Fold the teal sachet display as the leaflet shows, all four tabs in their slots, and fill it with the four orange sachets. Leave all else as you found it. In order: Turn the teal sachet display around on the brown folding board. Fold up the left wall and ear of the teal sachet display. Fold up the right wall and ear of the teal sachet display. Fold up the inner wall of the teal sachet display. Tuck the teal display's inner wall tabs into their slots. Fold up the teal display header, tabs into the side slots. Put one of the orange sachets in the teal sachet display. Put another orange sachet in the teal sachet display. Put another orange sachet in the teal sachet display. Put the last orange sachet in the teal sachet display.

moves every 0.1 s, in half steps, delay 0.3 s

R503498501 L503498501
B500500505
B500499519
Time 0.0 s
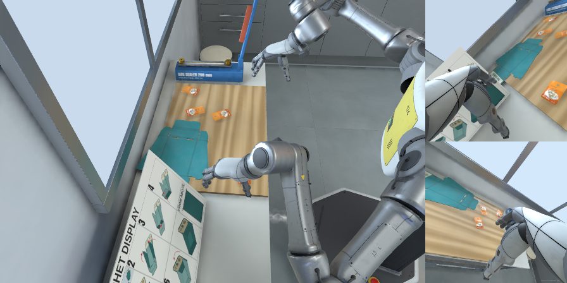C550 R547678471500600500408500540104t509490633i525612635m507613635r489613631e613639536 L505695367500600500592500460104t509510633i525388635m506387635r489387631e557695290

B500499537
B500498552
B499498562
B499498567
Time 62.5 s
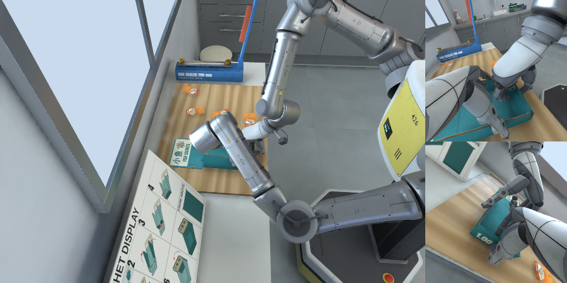C550 R527727420507600500401507513013t516531622i517572625m507547580r489544572e568606466 L514720419539592495490499401084t509511633i517369625m507453581r489457571e549692336

Rt501504499i501495498
R504498499t501513496i502487494m500500498r500500497 Li499497498
R508496499t502521493i504479490m500500496 Li499494496
R508494499500500502500t502524491i504478489r500500497 Li498494496
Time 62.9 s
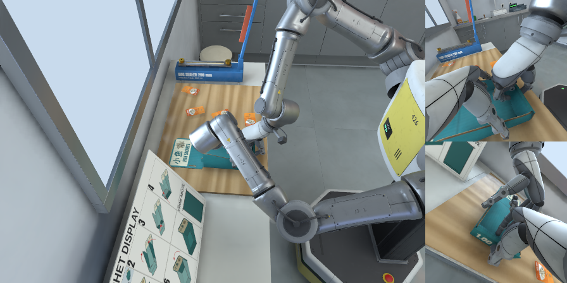C550 R527727419508600499401508513013t516530623i518572624m507547580r489544572e568607467 L514720419539592495490499401084t509511633i517370626m507453581r489457571e549692336

R508496499501500504500t502521492i503485493m500500497r500500497 Li499497498
R508496499t502523491i503485493m500500497r500500497 Li500501500
R508498499t502522491m500500497r500500497 Li501505503
Rt502522490i503484492m500500497r500501497 Li502509505
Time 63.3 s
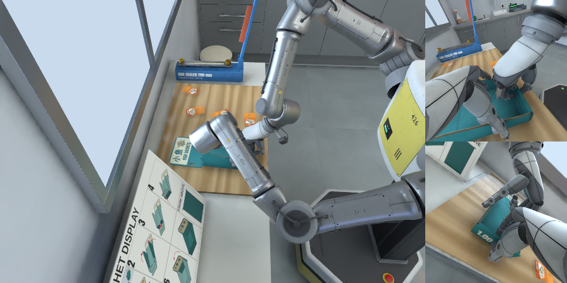C550 R528727419508600499401508513002t517536621i519562620m507547577r489544569e568606467 L514720419539592495490499401085t509511633i517368625m507453581r489457571e549692336

Rt502522490i503483492m500500497r500501497 Li502508505
Rt502522490m500500497r500501497 Li501506504
Rt502522490m500500497r500501497 Li500506503
Rt502521489i503482490m500500497 Li499504502
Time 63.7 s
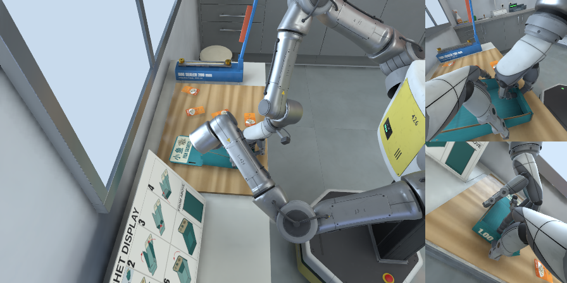C550 R529727419507600499401507513000t518540621i519561621m507548573r489544565e568606466 L514720419539592495490499401084t509511633i517369625m507453581r489457571e549692336

Rt502521489m500501498r500501498 Li498503501
Rt502521489 Li497501500
Rt502521489 Li497501500
Rt502519491i503484492 Li497502501
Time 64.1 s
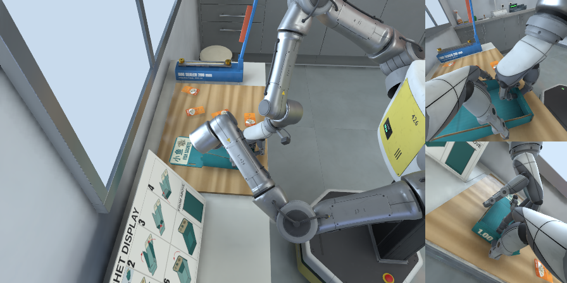C550 R529727419507600499401507513000t518541622i520561622m507548569r489546561e568606466 L514720419539592495490499400082t509511633i518373628m507453581r489457571e549692336

R502500502499500496500t501516492i502487494 Li498504502
R500504500499500492500t501513494i502490496 Li500503502
R500510500498500490500t501512495i502491497 Li501503502
R500514500498500490500t500511495i501493497 Li503501501
R500518500499500492500t500510496i500494498 Li504501501
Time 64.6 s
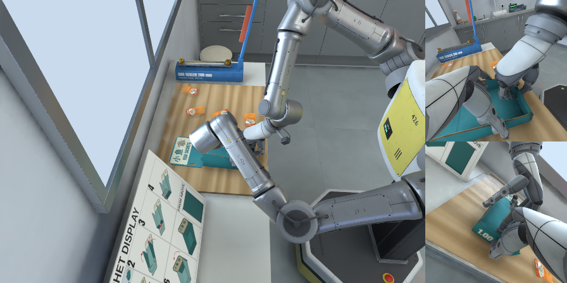C550 R529727419507600499401507513000t518541622i520560622m507549568r489546560e568606467 L514720419539592495490499401083t509511633i515371627m507453581r489457571e549692336

R502520500499500494500t500510496 Li504497499
R502518500499500494500t501509497i501495498 Li502494496
R502514500499500492500t501509498i501495499 Li499494496
R502514500t500509498 Li497500499
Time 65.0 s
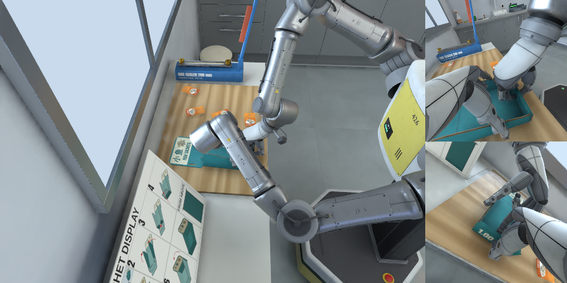C550 R529728419513599499402513513000t518540621i519561622m507549568r489546560e567608468 L514720419539592495490499401083t509511633i518372627m507453581r489457571e549692336

Rt500509498i500496499 Li497504502
Rt500509498
hold
Rt500507498i500497499 Li500501501
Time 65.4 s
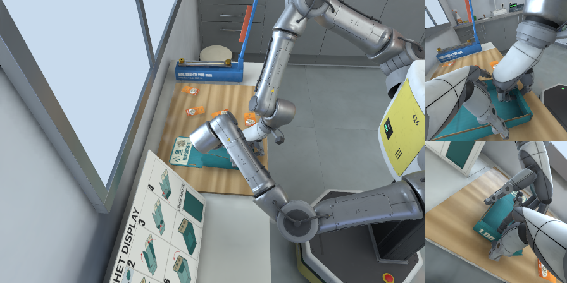C550 R529729419517599498402517512000t518539621i519560622m507549566r489546560e566609470 L514720419539592495490499401085t509511633i519367624m507453581r489457571e549692336

R504506501t500503499i500499500m500500501e497504492
R504500501500500502500t500500499i500501500
R504494501501500506500t500499500
R504484501501502506500i500501500 Li500502501
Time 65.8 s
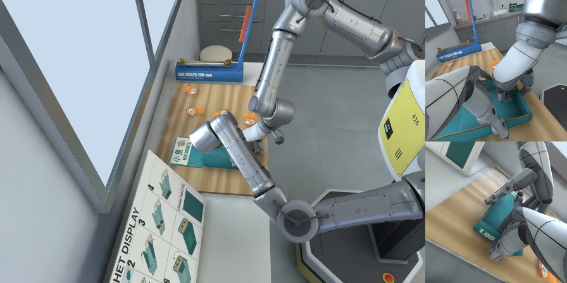C550 R529729419517599498402517512000t518539621i519560622m507549566r489546560e566609470 L514720419539592495490499401084t509511633i517370626m507453581r489457571e549692336

R504464499501502506500t500499500 Li499502501
R506448499501500506500t500497500i500502500r500500501
R518444497500500498500t499493500i499508500m500499503r500499503
R530452495498500490500t498490501i498511501m500498508r500499506
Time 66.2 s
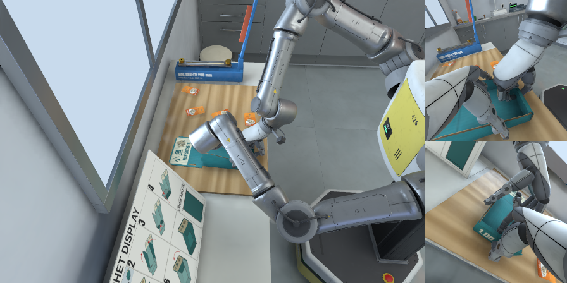C550 R529728419514599498402515513003t518537621i519563623m507549567r489546560e567607468 L514720419539592495490499401084t509511633i517370626m507453581r489457571e549692336

R530472497t498490501i498510501m500498509r500499506 Li499501500
R524496498t499494501i499506501m500499508r500499506 Li499500500
R514512498m500500505r500499505 Li500500499
R504518499m500500503r500499504 Li501500500
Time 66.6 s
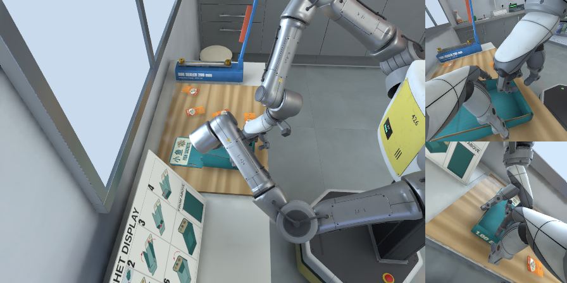C550 R531719419514599498402514513010t517533621i518568623m507549569r489546562e572600471 L514720419539592495490499401083t509511633i517371626m507453581r489457571e549692336

R498520500i500501500m500500502r500499502e486516490 L501498492i502498499
R496520501e486516490 L499500484i502494496
R498522500502500498500e486520492 L501500492
R500522500i499505503e487522496 L501500506i500494496
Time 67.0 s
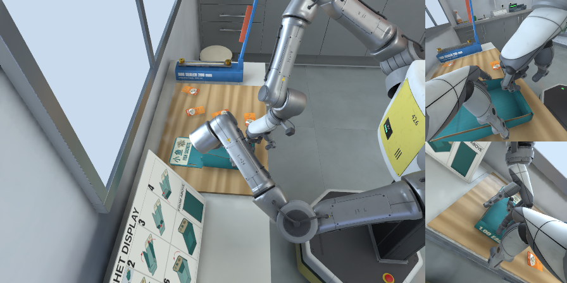C550 R535718418516599498402517513021t515525622i517576624m507547578r489544570e572600471 L514720419539592495490499401083t509511633i516371626m507453581r489457571e549692336

R502522500i498508505e487520496 L503500518i498494496
Ri498510506 L503500520i498499499
R506514499i498512507 L501496508i499506503
R510508498i497513507 L499488494i500506504
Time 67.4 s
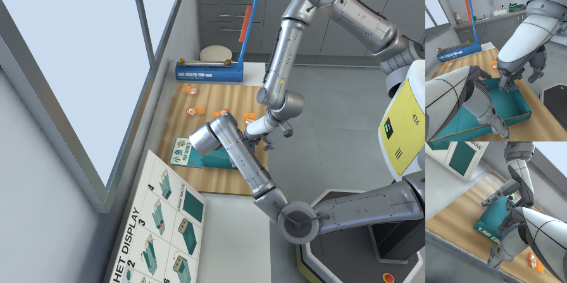C550 R533720419515599498402516513018t515525622i518570619m507547580r489543571e571601470 L514720418539592495490499401085t509511633i518367624m507453581r489457571e549692336

R510490498i497515507 L498454490
R510474498i497515507 L501422496
R508476501i498513505 L502432500i504499500
R506486501i500501500 L504468499i507500500
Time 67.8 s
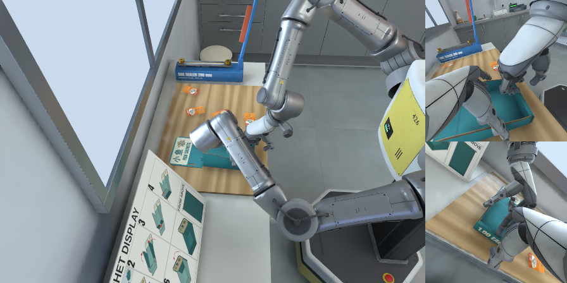C550 R533720419515599498402515513018t515525622i518571620m507547580r489543571e571601470 L514720420539592495490499401086t508514632i517370626m507453581r489457571e549691337

Ri501493497 Li507500500
Ri501492496 L502498500i505500500
Ri501494498
R502498500
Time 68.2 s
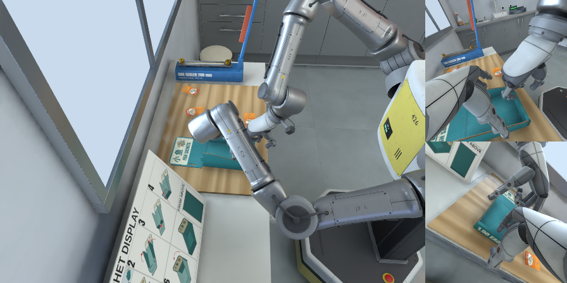C550 R535716418517599498402517513026t515525622i515586628m507547580r489543571e573599472 L514709419539592495490499401083t509511633i519370626m507453581r489457571e547686336

Ri500499500 B503500500
B512499500
B523498500
B530498500
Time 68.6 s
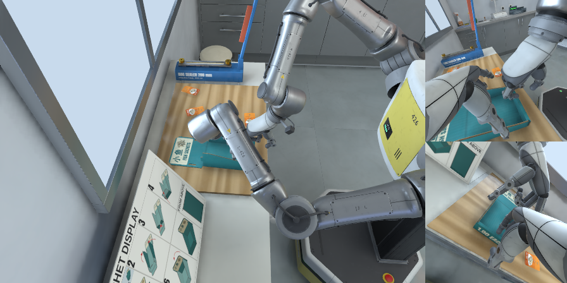C550 R535716418517599498402517513021t515525622i517577624m507547580r489543571e573599472 L514708419539592495490499401083t509511633i526370627m507453581r489457571e547686336

B528498500
B519498500
hold
hold
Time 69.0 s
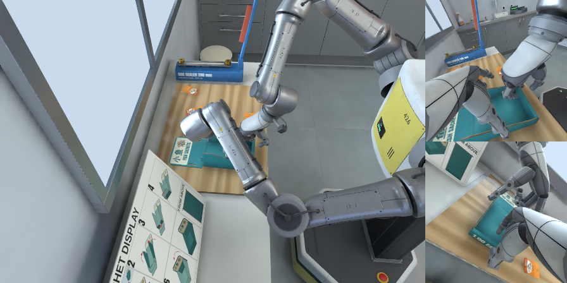C550 R527716420517599498402517513021t515525622i517577624m507547580r489543571e565599473 L506708420539592495490499401083t509511633i526370627m507453581r489457571e539686338

hold
hold
hold
hold
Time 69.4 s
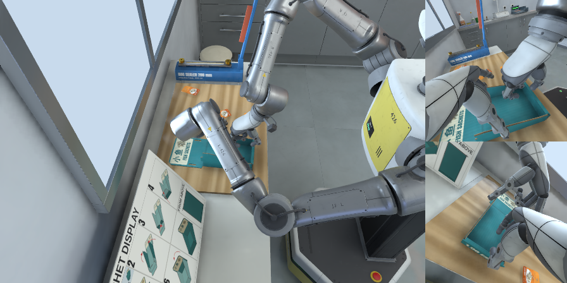C550 R523716421517599498402517513021t515525622i517577624m507547580r489543571e561598474 L502708421539592495490499401083t509511633i526370627m507453581r489457571e535686338

hold
hold
hold
hold
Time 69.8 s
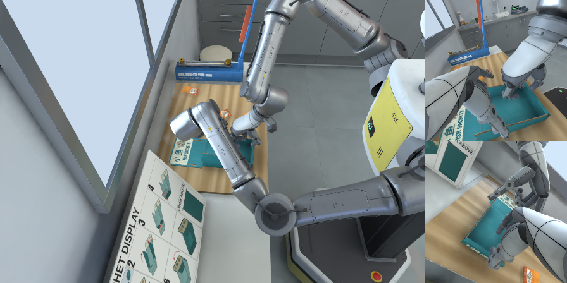C550 R522716421517598498402517513021t515525622i517577624m507547580r489543571e561599474 L501709421539592495490499401083t509511633i526370627m507453581r489457571e535686339

Rt500499500i500501500 L477496498498484500500t500498501i490525509
Rt499496500i499504500 L453490498494466501500t501494501i491528509
L438488496492458501500t501491501i493526506
R500498500 L441490498494456501500t502490501i499515501
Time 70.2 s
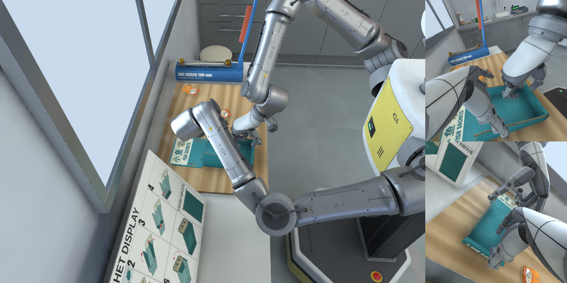C550 R522716421517599498402517513021t515525622i517577624m507547580r489543571e561599474 L502708421539592495490499401083t509511633i526370627m507453581r489457571e535686338

R490498500499500504500 L441492498494456503500t501493500i500511496
R478498500499500506500 L441492498492456503500i500510493
R471498499499498508500 L441498498492458503500t501497498i500509490
R469500499499498508500 L441506500492458503500t501494499i500506493
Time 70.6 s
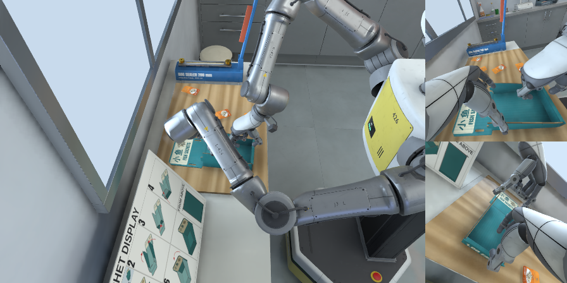C550 R522716421517599498402517513027t515521622i516581624m507547580r489543571e561599474 L491707421540592501516494401058t510502635i516402636m507453581r489457571e534683338

R469500499499498508500 L444514504492456503500t502491496i500504495
R470504501497500509500 L446518505492456503500t502490493i500503498
R474510501498500511500 L446522507492456503500t502490490
R480518499498498511500 L449526509492456503500t502492494
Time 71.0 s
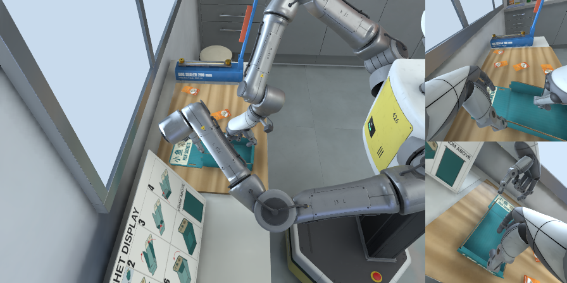C550 R516716420512599498402513512027t515521622i516581624m507547580r489543571e560600474 L478707421538592508544490411045t511495633i516416625m507453581r489457571e533680339

R487524498500498510500 L450528507492456503500t500495501i501507498m500500498r500500499
R494528499500498510500 L454532506494458503500t499503502i500501500m500500499r500500501
R500532500498500511500e483524483 L465538506492458503500t500500497r500500501
R502532502497500509500 L476548504492456503500t500498498i500500501
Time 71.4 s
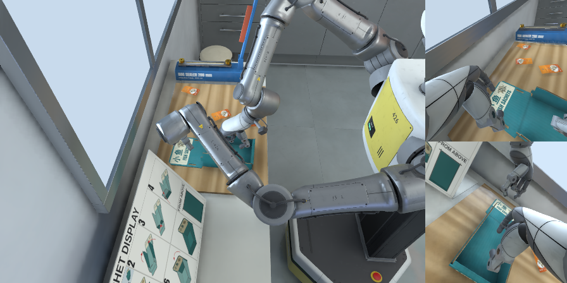C550 R510718420506600496401507511027t515521622i516581624m507547580r489543571e558602473 L466711422534593514570485430030t514482624i516419623m507453581r489457571e533680343

R504532499499498508500 L488556502492456503500t500491499i501508498m500500498r500500497
R504530499499498508500 L496556501492460503500t500499499i500499500m500500501r500500499
R504520499 L502536500494474503500t500500498r500500501
L504514501i499494501
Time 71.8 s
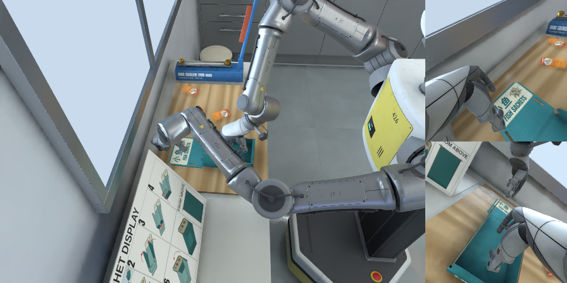C550 R509725420500600495401501510027t515521622i516581624m507547580r489543571e555606470 L458719423528594519587483454029t514481623i517421623m507453579r489457572e534682347

L504500501500498502500r500500501
hold
hold
R500506500 L502514498
